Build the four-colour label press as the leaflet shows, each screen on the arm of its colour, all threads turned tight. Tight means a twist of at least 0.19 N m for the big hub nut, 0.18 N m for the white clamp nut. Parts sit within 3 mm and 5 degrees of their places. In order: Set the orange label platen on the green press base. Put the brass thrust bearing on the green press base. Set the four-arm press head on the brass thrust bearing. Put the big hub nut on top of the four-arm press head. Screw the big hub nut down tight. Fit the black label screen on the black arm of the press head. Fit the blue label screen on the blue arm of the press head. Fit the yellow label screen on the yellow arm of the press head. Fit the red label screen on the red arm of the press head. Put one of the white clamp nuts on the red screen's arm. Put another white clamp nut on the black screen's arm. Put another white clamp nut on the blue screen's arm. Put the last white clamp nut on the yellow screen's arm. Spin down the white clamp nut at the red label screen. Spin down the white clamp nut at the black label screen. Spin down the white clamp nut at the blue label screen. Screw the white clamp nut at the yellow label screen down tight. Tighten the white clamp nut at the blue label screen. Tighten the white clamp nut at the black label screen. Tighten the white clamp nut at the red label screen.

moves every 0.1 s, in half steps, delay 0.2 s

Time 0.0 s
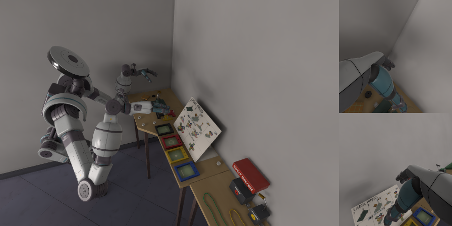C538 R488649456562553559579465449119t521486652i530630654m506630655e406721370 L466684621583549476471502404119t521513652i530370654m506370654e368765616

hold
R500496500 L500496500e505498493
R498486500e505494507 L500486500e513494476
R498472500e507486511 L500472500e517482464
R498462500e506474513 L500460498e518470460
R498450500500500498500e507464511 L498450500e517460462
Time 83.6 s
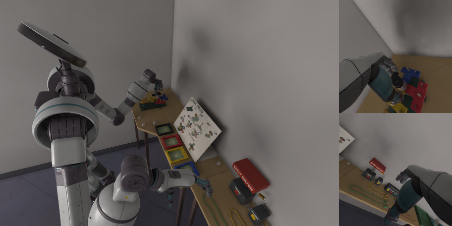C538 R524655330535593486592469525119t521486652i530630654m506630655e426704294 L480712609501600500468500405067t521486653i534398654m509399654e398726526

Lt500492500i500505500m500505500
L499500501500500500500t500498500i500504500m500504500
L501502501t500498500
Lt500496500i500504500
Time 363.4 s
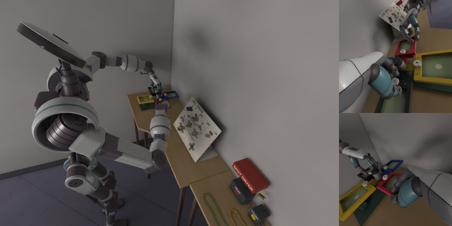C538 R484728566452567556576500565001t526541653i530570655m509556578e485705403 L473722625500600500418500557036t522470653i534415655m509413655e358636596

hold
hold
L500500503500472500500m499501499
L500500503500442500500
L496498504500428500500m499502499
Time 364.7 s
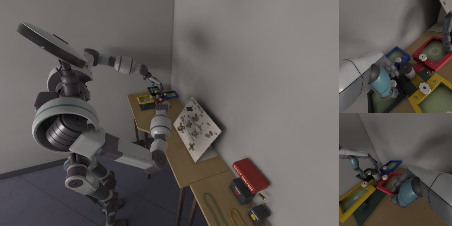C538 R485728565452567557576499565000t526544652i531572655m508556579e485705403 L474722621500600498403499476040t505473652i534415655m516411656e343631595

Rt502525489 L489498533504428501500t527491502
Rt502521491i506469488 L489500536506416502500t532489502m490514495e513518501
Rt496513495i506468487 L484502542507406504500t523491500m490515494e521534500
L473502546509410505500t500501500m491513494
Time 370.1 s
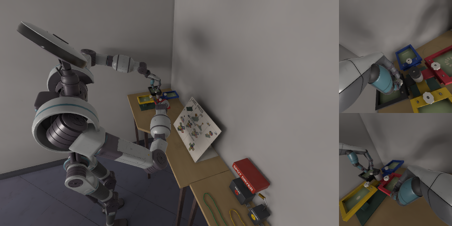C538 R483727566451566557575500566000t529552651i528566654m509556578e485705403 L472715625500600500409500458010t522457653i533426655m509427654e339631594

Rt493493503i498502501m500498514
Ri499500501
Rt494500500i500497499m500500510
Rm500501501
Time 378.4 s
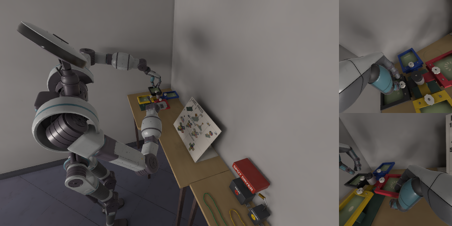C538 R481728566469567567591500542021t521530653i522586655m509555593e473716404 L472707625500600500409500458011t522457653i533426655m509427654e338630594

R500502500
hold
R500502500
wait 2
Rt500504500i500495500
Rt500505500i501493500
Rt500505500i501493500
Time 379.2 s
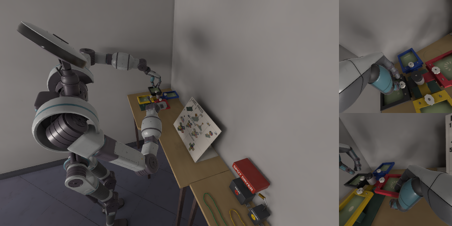C538 R481728566469567567591500542019t521530653i522586655m509555593e472716404 L472707625500600500409500458011t522457653i533426655m509427654e338630594

Rt500504500i501493500
Rt500504500i501493500
Rt500504500i501493499
Rt500504500i501493500
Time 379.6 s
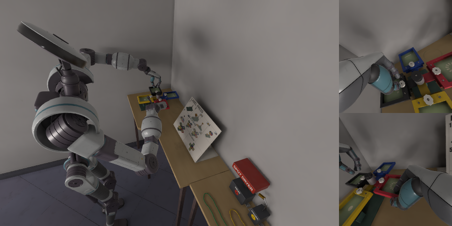C538 R481728566469567567591500542009t521536653i524577656m509555593e472716404 L472707625500600500409500458011t522457653i533426655m509427654e338630594

Rt500504500i500494500
Rt500499500i500495500
Rt500501500i500495500
Rt501512497i502488496m500500498
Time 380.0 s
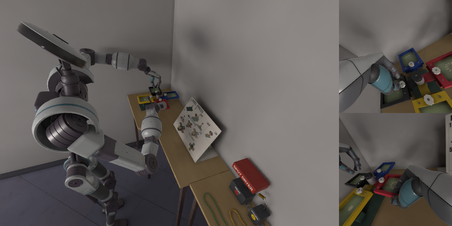C538 R481728566469567567591500542003t521539654i524570656m509555593e472716404 L472707625500600500409500458011t522457653i533426655m509427654e338630594

Rt502524492i504479490m500499496
Rt502525491i504479490
Rt502522493i504481492m500500496
Rt502520494i504480492m500500496
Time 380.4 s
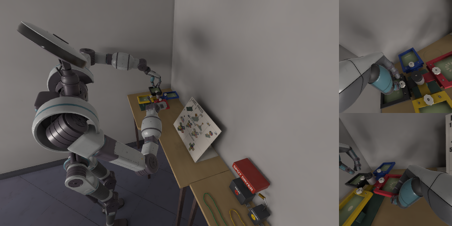C538 R481728566469567567591500542000t521541653i525568655m509554590e472716404 L472707625500600500409500458011t522457653i533426655m509427654e338630594

Rt502521493i503478491m500500496
Rt501520493i502479491m500500496
R500500500501500501500t502521493i504478491m500500496
R500502500t502515496i503484494m500500496
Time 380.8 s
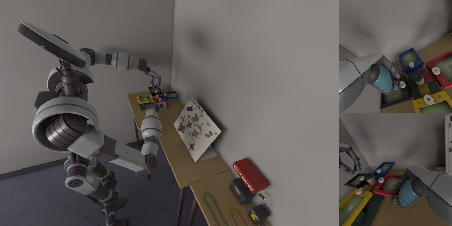C538 R481728566469567567591500542000t522542653i525568655m509554585e472716404 L472707625500600500409500458011t522457653i533426655m509427654e338630594

Rt500515495m500500496
Rt500519494i498481492m500501497
Rt502522492i502478490
R503502500500498500500t504526490i504474488m500501499
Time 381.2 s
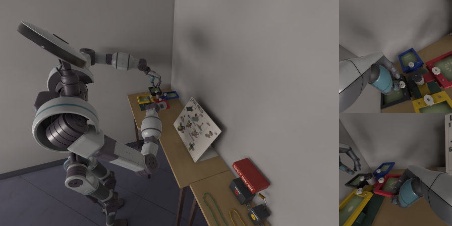C538 R481728566469567568591500542000t521541653i526568655m509555580e472716404 L472707625500600500409500458011t522457653i533426655m509427654e338630594

R510500501500492500500t504529489i503471486
R513500503
R510500501500494500500
R503500500
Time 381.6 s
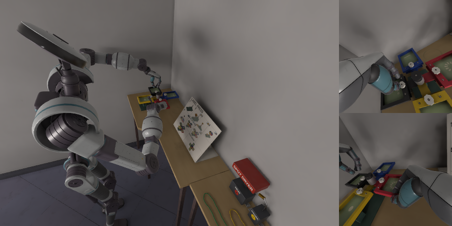C538 R483728566467567567590500544000t521542653i526568655m509556579e474714404 L472707625500600500409500458011t522457653i533426655m509427654e338630594

hold
hold
hold
L512500516500486500500t500503500i500497500m500497500
L526500534500474500500t500507500i500494500m500494500
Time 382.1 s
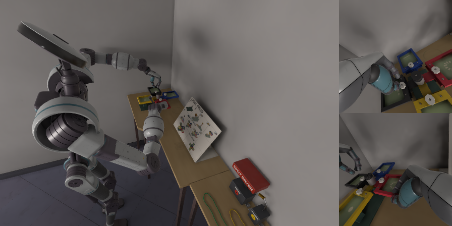C538 R483728566466567566589501546000t521542653i526568655m509556579e475714404 L472707625500600500409500458011t522457653i533426655m509427654e338630594

L534502543500466500500t500509500i500491500m500491500
L534504543503464500500t500509500i500492500m500492500
L522512530503462500500
L505522510503462500500
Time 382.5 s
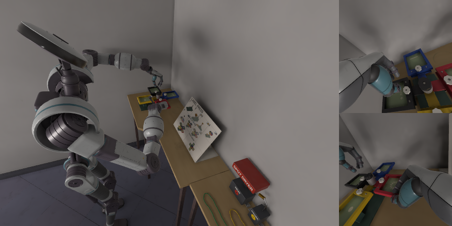C538 R483728566466567566589501545000t521542653i526568655m509556579e475714404 L478707633500600499420499439028t522466653i533418655m509418654e345633595

L485528487503462500500t500501500m500499500
Rt506529489i505472487 L474528469503464500500
L469526462500466500500
L472522465500470500500
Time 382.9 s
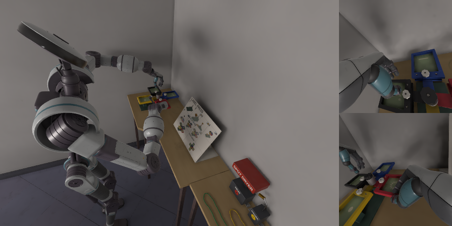C538 R483728566466567566589501546000t521542653i525568655m509556579e475714404 L476712631500600500439500421033t521469653i533416655m509415654e347635595

L483516477500480500500
L494508489
hold
hold
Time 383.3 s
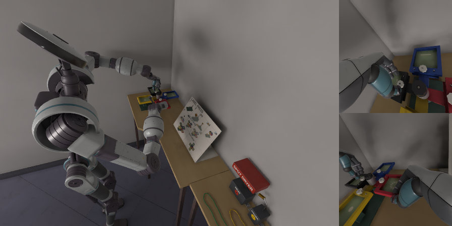C538 R483728566466567566589500546000t521542653i525568655m509556579e475714404 L472716626501600500452500412033t521469653i533416655m509415654e346636595

Rt505523492i504478491
Rt505516495i503485494m500501498
Rt504512496i502488495m500501499
hold
L500502500
L501512499
L501524496501500501500
L501532496
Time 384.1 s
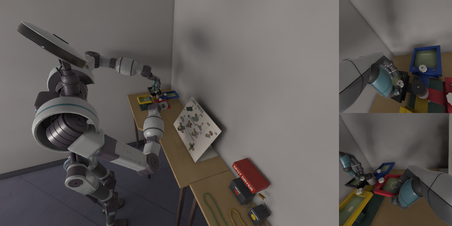C538 R483728566466567566589500546001t522541653i525568654m509557578e475714404 L472716626500600500452500412033t521469653i533416655m509415654e346636595

L501530496
L500520497
hold
L499500501
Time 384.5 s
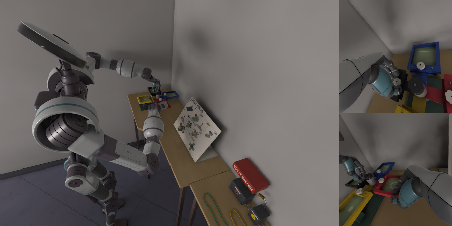C538 R483728566466567566589500546001t522541653i525568654m509557578e475714404 L473722625500600500452500412033t521469653i533416655m509415654e348638595

hold
hold
hold
Lt500496500i500504500m500503500
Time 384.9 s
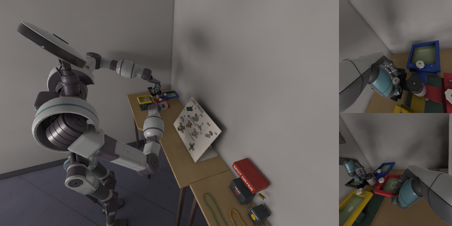C538 R483728566466567566589500546001t522541653i525568654m509557578e475714404 L472722625500600500452500412033t521469653i533416655m509415654e347638595

Lt500494500i500505500m500505500
Li500505500m500505500
Lt500495500i500505500m500505500
Lt500496500i500505500m500505500
Lt500499500i500501500m500505500
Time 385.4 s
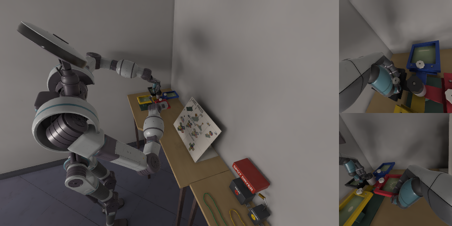C538 R483728566466567566589500546001t522541653i525568654m509557578e475714404 L472722625500600500452500412021t522463653i534422655m509422655e347638595

Lt500501500m500505500
Lt500493498i499505499m500502499
Lt501482495i499511497m500506497
Lt502476492i498513496m499509495
L500502500t502478493
L503502503
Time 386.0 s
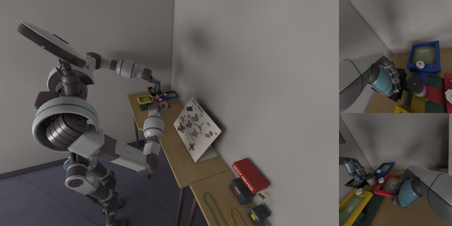C538 R483728566466567566589500546001t522541653i525568654m509557578e475714404 L472722625500600500452500412015t521460653i534424655m509425654e347638595

L503502503499518501500
L501502501499548501500t503477492i498512496m500509496
Rt502514496i502488496m500499501 L499504499499572501500t504473490i498514495m500511495
L499504499499574499500t502470489i498516495m500512495e474476499
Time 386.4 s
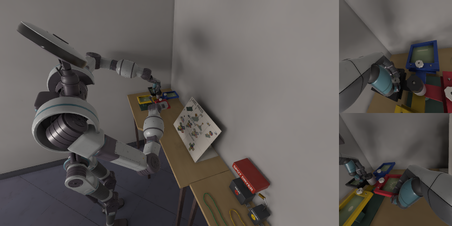C538 R483728566466567566589500546002t522541653i525568654m509557578e475714404 L473722625499600500439500420015t522460653i534424655m508426654e346637595

Rt502515496i502487496 L499504499497566500500t499471489
Rt503518494i503484494 L500504497497560500500t496472489i497518494m500510495
Rt503522492i504480492 L501506496499554501500t493473489
Rt503526491i504478491 L501504496499534501500t492472489i497518494m500508496
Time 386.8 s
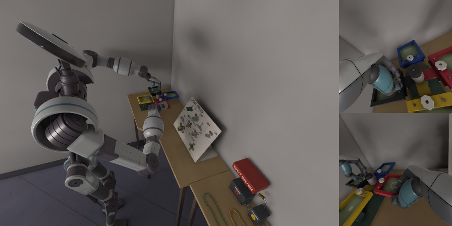C538 R483728566466567566589500546001t522540653i525568655m509556578e475713403 L472722626500600501410500456013t530459653i534422655m508429653e341633595

Rt503528490i504475489
Rt503530488i503473487 Lt490473489
L501504493499504501500
Ri505474488 Lt488472489
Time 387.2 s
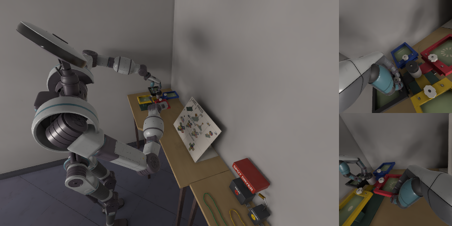C538 R483728566466567566589500546000t522541653i525567654m509556579e475713403 L472722626500600500405500469013t530459653i534422655m508429653e341633595

hold
hold
L502504494500516503500t488473489i497519493
L504504493500530503500
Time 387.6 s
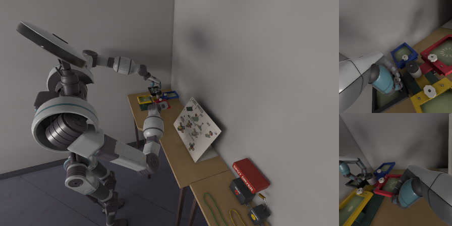C538 R483728566466567566589500546000t522541653i525567655m509556579e475713403 L472722626500600500405500469013t529459653i534422655m508429653e341633595

L505504491499538501500t487473488m500507496
L507502493499536501500
L505502491499524501500t486472489
L504502493499512501500
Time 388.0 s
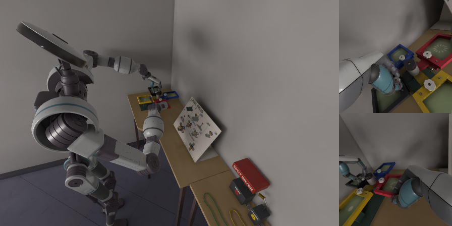C538 R483728566466567566589500546000t522541653i525567654m509556579e475714403 L473722626500600501400500491013t528459653i533423655m507429653e343634595

Lt485472489i498518494m501507497
hold
hold
Lt494486495i498509497m500504498
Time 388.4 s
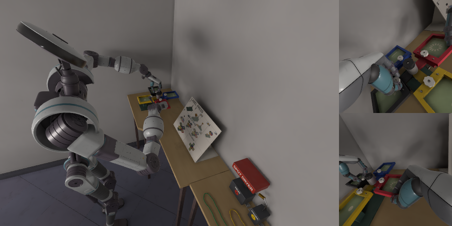C538 R483728566466567566589500546000t522541653i525567654m509556579e475714403 L473722626500600500400500492013t527459653i534423655m508428653e343634595

Lt501500500i499500500m500501500
Li499499500m500499500
Lt499500500i500499500
Lt498500500i500499500m500498500
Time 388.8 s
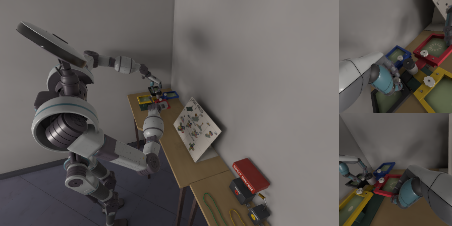C538 R483728566466567566589500545000t522541653i525567655m509556579e475713403 L473722626500600500400500493016t529461654i534422655m507429653e344634595

Li500498500m500497500
Lt498504499i500495500m500493500
Lt495508499i500491499m501487500
Lt494508499i500495500m502488501
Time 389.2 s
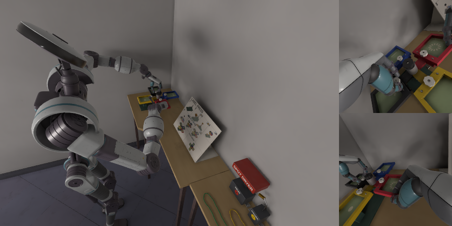C538 R483728566466567566589500545000t522541653i525567655m509556579e475713403 L473722625500600500400500494021t527463654i534419655m507424653e344635595

Lt494505500i500499500m502494501
Rt503527490i504476489 Lt496502500m501499501
Rt502522493i503480492 Lm500499501
Rt502525491i503477490 Lt500499501m500500501
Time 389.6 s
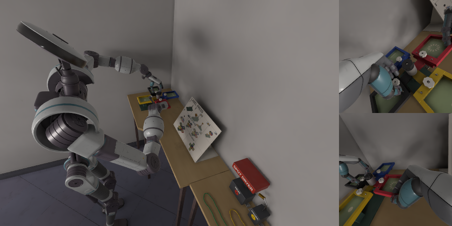C538 R483728566466567566589500545000t522541653i525568655m509556579e475713403 L473722625500600500400500494035t521470653i534415655m509415654e344635595

Rt503528489i504474488
Rt504530488i505473487
Rt502529489
L500496500t500498499m501500500
L500486500t501494499i500503500m500502500
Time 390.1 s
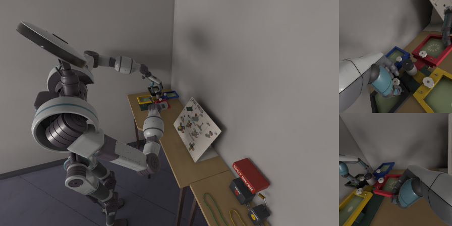C538 R483728566466567566589500545000t522541653i525568655m509556579e475713404 L473722625500600500400500494034t521469654i534415655m509415654e344635595

L501466501t501490498i500505499m500504499
L503446500t501487497i499506498m499506498
L501448499t500503500i500499500m500501500
L499472499t499507502i500498501m500498501
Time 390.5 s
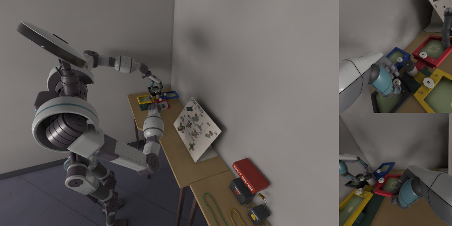C538 R483728566466567566589500546000t522541653i525567655m509556579e475713404 L473716625500600500400500494019t522459652i533420654m509419653e342633595

hold
L501500501
hold
hold
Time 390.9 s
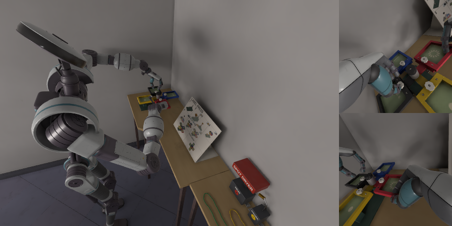C538 R483728566466567566589500545000t522541653i525567655m509556579e475713404 L473712625500600500400500494028t521466653i533418655m509418654e342632595

hold
R499498501
R500496500
hold
R500498500
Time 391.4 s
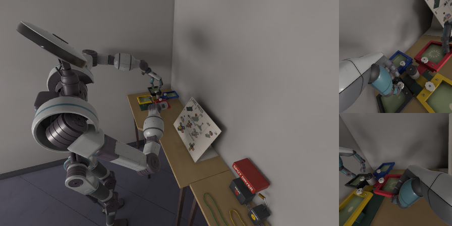C538 R483728566466567566589500545000t522541653i525567655m509556579e475713404 L473712625500600500400500494028t521466654i533418655m509418654e342632595

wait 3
Rt502515495i503486495
Rt500501500i500499500
Rt500499500i500501500
hold
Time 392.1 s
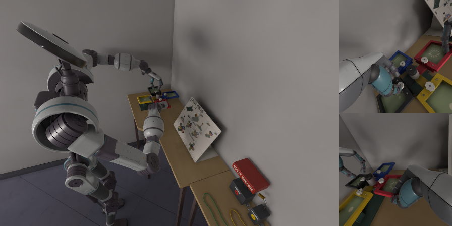C538 R483727566466567566589500546001t522540653i525569655m509556579e475713404 L473712625500600500400500494028t521466654i533418655m509418654e342632595

Rt500500499i500500499
Rt500499500i500500499
Rt500498500i499503500
Rt500498500
Rm500500501
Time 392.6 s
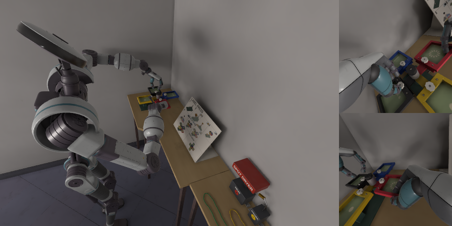C538 R483727566466567566589500546005t521538653i525570654m509556579e475713404 L473712625500600500400500494028t521466654i533418655m509418654e342632595

Rt500501500i499504500m500500502
Rt500502500m500499509
Rt500503500m500499506
Rm500499508
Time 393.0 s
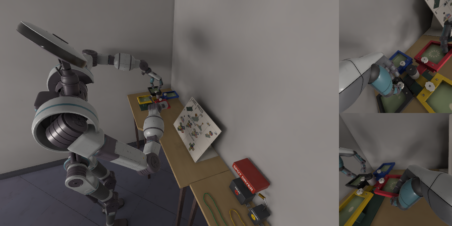C538 R483727566466567566589500546007t521537653i524574655m509555580e475713404 L473712625500600500400500494028t521466654i533418655m509418654e342632595

Rm500500506 L502494491500502500500t500502500i500497500m500498500
Rm500499504 L507486477500506500500
Rm500500502 L516480455500510500500m500498500
L524484433500512500500
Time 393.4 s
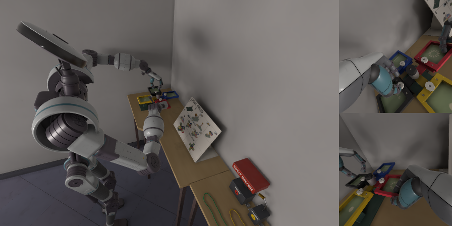C538 R483727566466567566589500546006t521539653i524576655m509554590e475713404 L474711624500600500400500495030t521467654i533417655m509417654e342632595

L529494419500514500500
L533504412500514500500
L533512412500514500500e529506504
Rm500500501 L530518415500516500500
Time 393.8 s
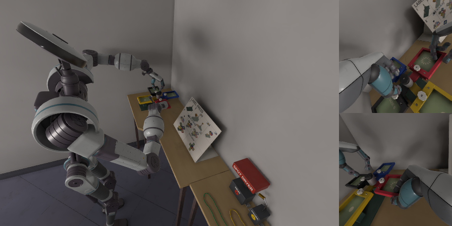C538 R483727566466567566589500546005t521540653i524576655m509554591e475713404 L479709610500600501400500504033t521468654i533415655m509415654e344633595

L524526431499514499500
L517532451499510499500
L508530475499506501500
L502516491499504501500
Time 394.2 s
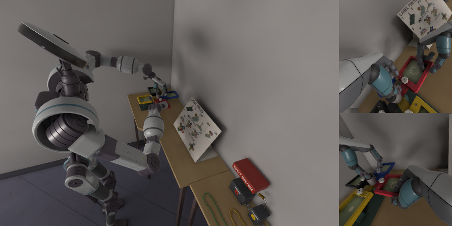C538 R483727566466567566589500546005t521540653i524576655m509554592e476714404 L485713594500600501401500514033t521468654i533415655m509415654e349635596

L501504499
hold
hold
hold
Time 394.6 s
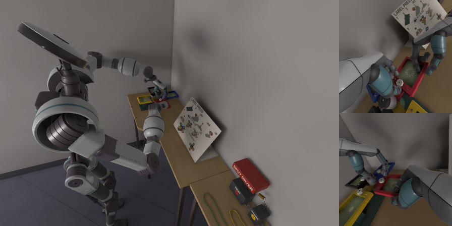C538 R483727566466567566589500546005t521540653i524576655m509554592e476714404 L486716592500600500401500516033t521468654i533415655m509415654e351636596

L501512499
L500524497
L500530497
L501524499500498497500
L501516499
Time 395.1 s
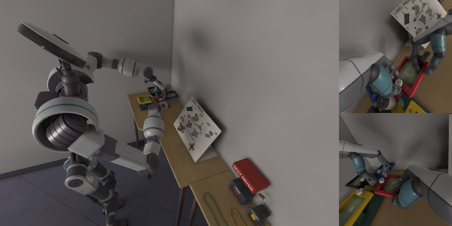C538 R483727566466567566589501546005t521540653i524576655m509554592e476714404 L486719592500600500401500516033t521468654i533415655m509415654e351637596

hold
hold
hold
hold
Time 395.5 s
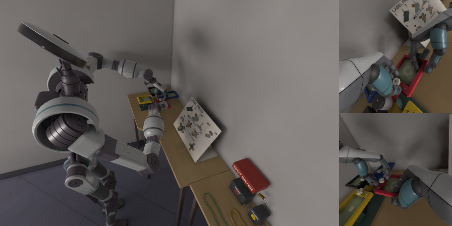C538 R483727566466567566589500546005t521540653i524576655m509554592e476714404 L486722591501600500401501515033t521468654i533415655m509415654e351638596

hold
Lt500495500i500503500m500503500
Lt500493500i500505500m500505500
Li500505500m500505500
Lt500499500i500505500m500505500
Li500505500m500505500
